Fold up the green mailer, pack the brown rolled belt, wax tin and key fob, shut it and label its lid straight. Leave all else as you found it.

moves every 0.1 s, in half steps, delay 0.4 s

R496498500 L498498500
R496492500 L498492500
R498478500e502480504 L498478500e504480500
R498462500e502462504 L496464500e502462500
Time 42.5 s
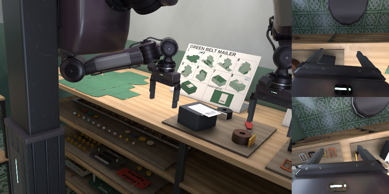C521 R599592437500600500432500573110e560485385 L526602505500600500432500573110e439574506

R496454500e504454504 L496458500e502456500
R494460500e504456506 L496462500e502458500
R496472500e504468506 L498474500e504470500
L498490500
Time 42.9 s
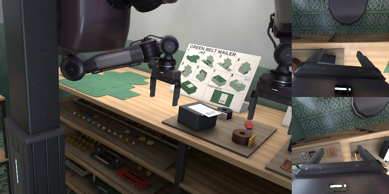C521 R600588437500600500432500573110e560484385 L526599505500600500432500573110e439572506

R498498498
hold
hold
hold
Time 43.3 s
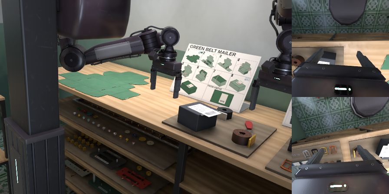C521 R599581437500600500432500573110e560475385 L526592505500600500432500573110e439564506

hold
Le503498510
Le505498520
Le506498523
hold
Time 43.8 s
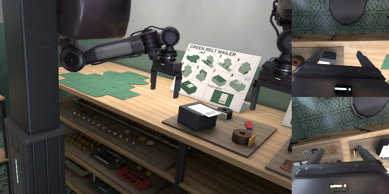C521 R600582437500600500432500573110e560475385 L526592505500600500432500573110e439564506

hold
hold
B500502500
B499507501
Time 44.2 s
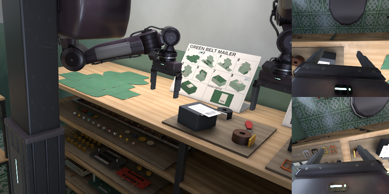C521 R600582437500600500432500573110e560475385 L526592505500600500432500573110e439564509

B499516502
B498525503
B497534504
B496542506
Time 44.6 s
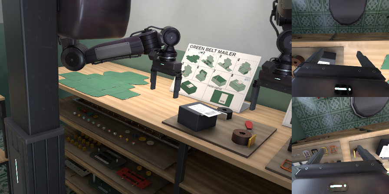C521 R599582437500600500432499573110e560475385 L526592505500600500432500573110e439564510

B495549507
B495554507
B495559507
B494563508
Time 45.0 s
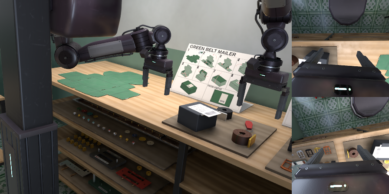C521 R590582447499600500431499572110e553475393 L516592514500600500431500572110e431564517

B494566509
B494568509
B494568508
B494567508
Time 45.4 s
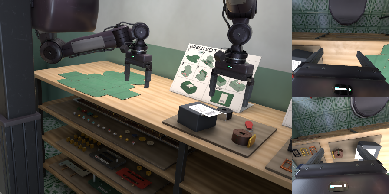C521 R572582467500600500429500571110e537475411 L496592532500600500430500571110e412564532

B494565509
B494562508
B495558507
B495552507
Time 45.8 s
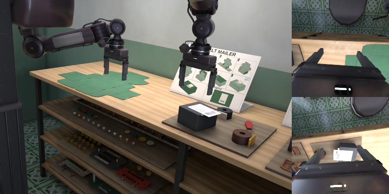C521 R548581490500600500428500569110e515475433 L471592554500600500428500569110e387564551

B496546507
B496539505
B497531503
B498523503
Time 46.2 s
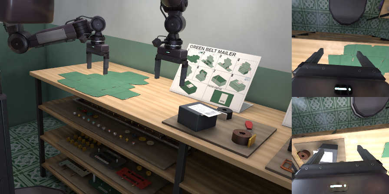C521 R527581510500600500426500567110e495475453 L448592572500600500426500567110e364563568

B499514502
B499506501
hold
hold
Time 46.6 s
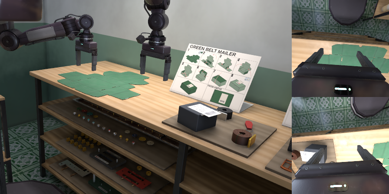C521 R514581523500600500425500566110e482475466 L434592583500600500425500566110e349563578

hold
hold
hold
hold
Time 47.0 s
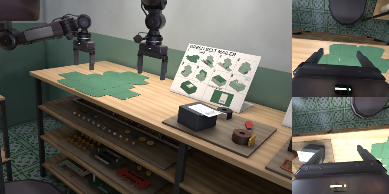C521 R513582524500600500425500566110e479475469 L433592584500600500425500566110e346563581

hold
hold
R485506511510498497460 L491504519504500494460
R470512524523496494460 L481512541511500491460
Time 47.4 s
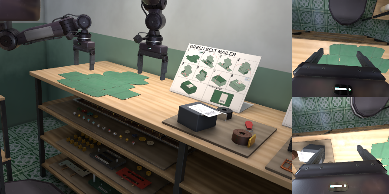C521 R512581524500600500425500566110e479475469 L432592584500600500425500566110e346564580

R462512529527496492460 L477514548513500489460
R462512533527496492500e460616437 L479512547513500487500
R462518553531496490500e455616453 L473518564515502483500
R462528580537498489460e462584471 L468526588521502479460
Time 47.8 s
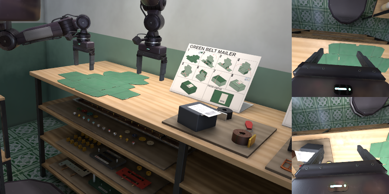C521 R511583526501600506424497565110e478477467 L431593587502600502425500566110e344564581

R467530598535500486460e482554495 L463530602526500476460
R475530602529502484460 L463528602526500476460
R485530603525502484460 L465524602526500476460
R489530605521502485463 L467524602528500474460
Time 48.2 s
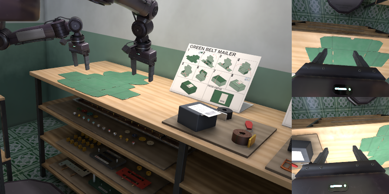C521 R503587536507596528422488561073e469500453 L426597600513598514425501567077e333565587

R491530606517504485500 L467522602528502472500
R490530608513506485500 L467520606530502472500
R490532608509506485500 L470516608528500472500
R492532608505506484500 L474512610526500474500
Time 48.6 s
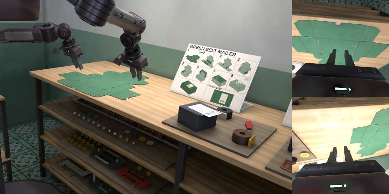C521 R498594559518586547421484559015e466515454 L419603623531589533426501567020e314562594

R492534608503506484500 L478508609523500480500e480480527
R491534606501506484500 L480504609517498485500e494484530
R489536603499506484500 L484502611e510492531
R489536603497506484500 L486502611498498502500e526496536
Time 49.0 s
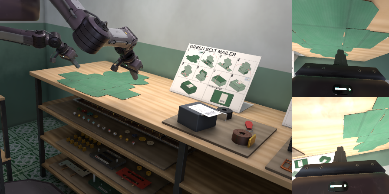C521 R497601583529579554422487561000e461537468 L412608647548572550426502568000e299556599

R491526576497506488500 L484508609489498511500e539496543
R496510532 L480512609483496519500
L483508575485498517500
R503498492500500498500 L492500526
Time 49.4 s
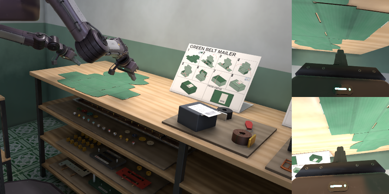C521 R494609607540576552423496564000e458549488 L408609671553563557426501567000e297552605

L496498500498500504500
hold
L500498498
hold
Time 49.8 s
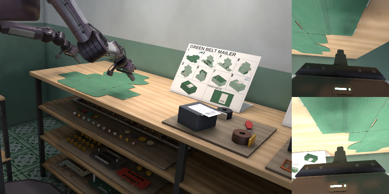C521 R493611614544575550425500566000e457551498 L405612691545574551425500566000e306551614

R508518507 L506518504
R515546515 L513546513
R517558519502498500500 L517558515
R515556515 L513554513502498500500
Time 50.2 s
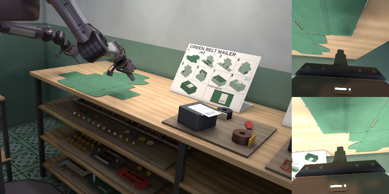C521 R493611614544574550425500566000e458551498 L405611691544575550425500566000e307551615

R508542507 L504542504
R496532496 L496530494
R491518487 L489516487
R483506481 L483506479
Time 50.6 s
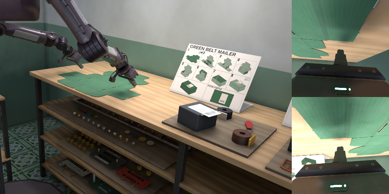C521 R497621617544574551424500565000e456552503 L408621694544575550425500566000e313553615

R478506468e504498476 L480504469
R477506454 L479504456498500500500
R476506440 L476504442
R473506428 L475504432
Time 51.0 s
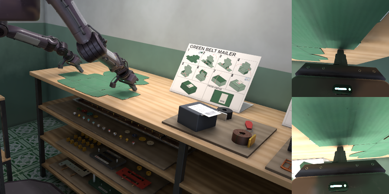C521 R497627617544573552424500565000e455553506 L407627693544574551424500565000e316554614

R469506422 L471504424
R470506418 L470504418e454494477
R470506418 L470504420
R470506420 L471504422
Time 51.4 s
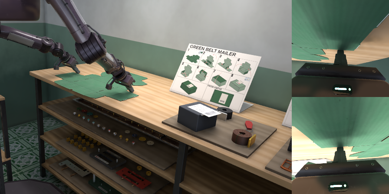C521 R492627608544573552424499565000e456552498 L403627684544573552424500565000e308554610

R471506428 L475504428
R476506438e505478460 L478504440
R485506459 L487504461
R493506481 L495504484
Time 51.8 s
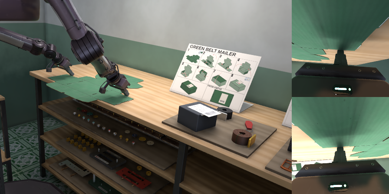C521 R486627592544573552424499565000e456549483 L397627669544573552424500565000e298553605

R498506494 L500504494
R498506496
hold
hold
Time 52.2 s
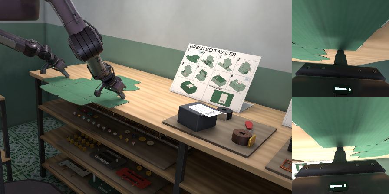C521 R483627582544573552424499565000e456545473 L394627659544573552424500565000e292551600

R498480506496496502540 L491470491508510507540
R493456518496490502540 L475440480519522513540
R472450528496484502540 L445438456529532518540
R440466530496478502540 L419460428537538523540
R417478534496474502540 L416474414541540523540
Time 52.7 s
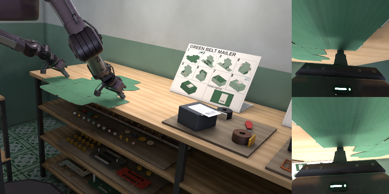C521 R483627582544573552424499565000e456545474 L394627659544574551424500565000e292551600

R405488535494474502540 L422482408542540523540
R401496537496474502534e494518530 L431494403546540523500
R397502537496474502500e492520532 L439504399549538521500
R397506533496474504500e486524533 L447516396549536521500
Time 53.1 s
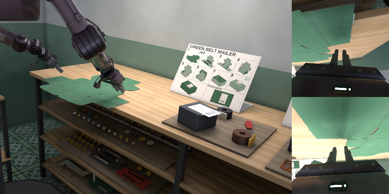C521 R477619588537576554417500556032e458544474 L383616649546569556442476578020e278539604

R400508529496474504500e484524533 L455530395551534522500
R410512526496474502500e486520533 L467548397553532520500
R424514521496474502500 L481560402553528520500
R449512514496478502500 L501572422551522518500e557570404
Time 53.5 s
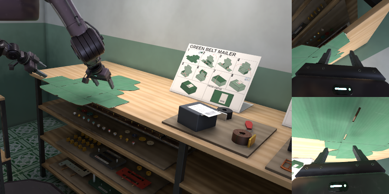C521 R455618596525578557408501538080e456548479 L368615629553558562473443577060e271532600

R467512508496480502500 L518582443549516517500e576570389
R482516505498486502500 L532582472541510517500e593564404
R494520502 L544578499531504514500
R498526498 L556556532519502509500
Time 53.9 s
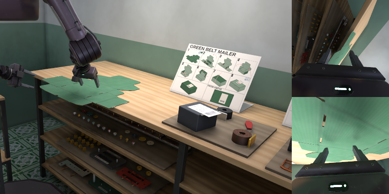C521 R435620602512580558402501519080e453552486 L360625607561542568501415552060e274542583

R500526498 L560528556
R500518498 L541508549
R500512498 L513502519
hold
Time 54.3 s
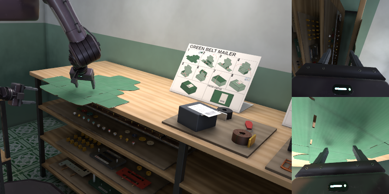C521 R431624603506582557400500509080e452553489 L367642600563526573514404522060e295557564

hold
hold
hold
L500470502
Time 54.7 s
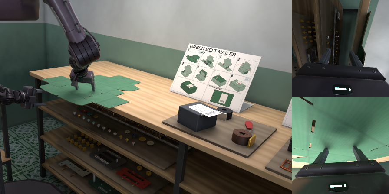C521 R431626603505581558400500509080e452553489 L376645609563525574516403519060e303560567

L500440504
L500432500
L506436496
L517442491500500500500
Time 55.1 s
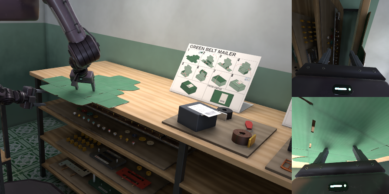C521 R431626603505581558400500509080e452554489 L376645609562525574517403519060e302560567

L525452484500500500485
L540468477
L550486475
L556498478
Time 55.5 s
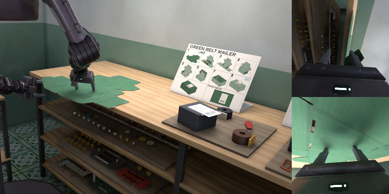C521 R431626603505581558400500509080e452554489 L377631608562526574517403520060e291556572

L554504480
L555506482
L549506483
L531504490498500500460
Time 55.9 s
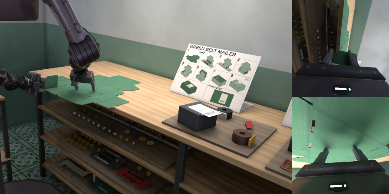C521 R431626603505581558400500509080e452554489 L386625604562526574517403519045e292556571

L514502495498500500460
L504500500500500498460
hold
hold
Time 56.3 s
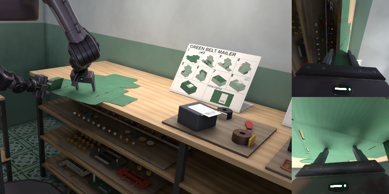C521 R431626604505581558400500509080e452554489 L396626600562526574517403519045e299559567

L502500500500500500469
hold
hold
hold
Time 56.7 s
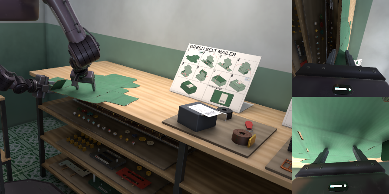C521 R431626604505581558400500509080e452553489 L396626600563525574517403519023e300560566

hold
hold
L504496500500500500500
hold
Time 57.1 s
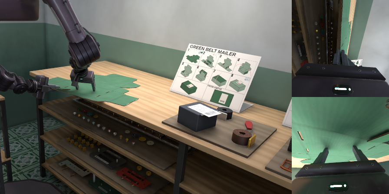C521 R431626604505581558400500509080e452554489 L396627600563526574517403519003e301560566

hold
R497470484498496496460
R496434468501490490460
R498432442508478478460 L498500500
R494460409512466465500 L494500500500502502500
R492476391515464457500 L486500503498510500500
R490484387515466453460 L479502507496520500500
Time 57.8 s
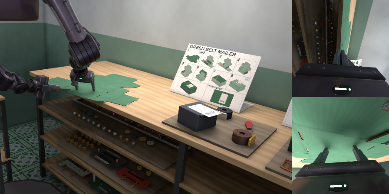C521 R431624602505582558400501508080e453553488 L397626600563525574516403520003e301560566

R488492387514470449460 L475502510494524498500
R490502389512474447460 L477502510494522498500
R493512395508478444462 L486502505496514500500
R497522400506480442500
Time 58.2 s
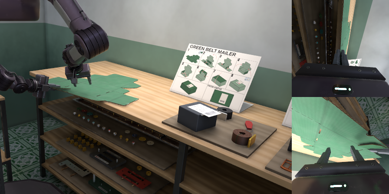C521 R430614585510575565404524487058e461541473 L396626600565525572516403519003e299559568

R500532410504482440500
R503542422502484440500
R508552436498486442500 L498500500
R513560455496490446500
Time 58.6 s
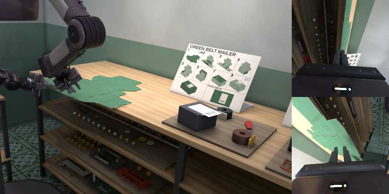C521 R428614561522563574424559472009e458535461 L392626602576525561516403520003e291555578

R524558498497494462500e453544517 L498502502
R535546541497498480500
R538524557
R534498555
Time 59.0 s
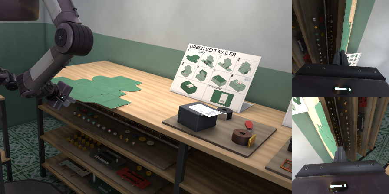C521 R429624544537548579462586466000e449541459 L392626602576525561516403520003e290555578

R523468538
R515444521
R505434518
R494436524
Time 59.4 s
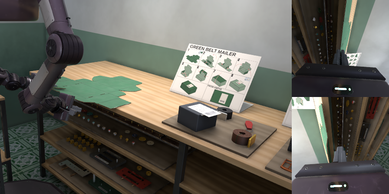C521 R436633549544542580480591464000e443548464 L392626602576525560516403520003e290556578

R480446535
R467458544
R455478547
R447498544e470538532
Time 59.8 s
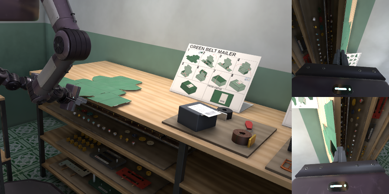C521 R440623555544542579479591463000e449544463 L392626602576525560516403520003e290555578

R449514535
R458524527
R467530514
R478530504
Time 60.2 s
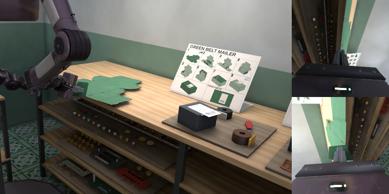C521 R434615564544542579479591463000e447546464 L392626602576525561516403520003e290555578

R488518501
R496506500
hold
hold
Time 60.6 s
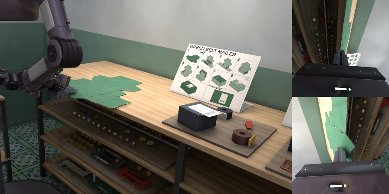C521 R424619570544542579479591463000e440553470 L392626602576525561516403520003e290555578

R505462490
R516424477
R537418456
R556428442498498502540
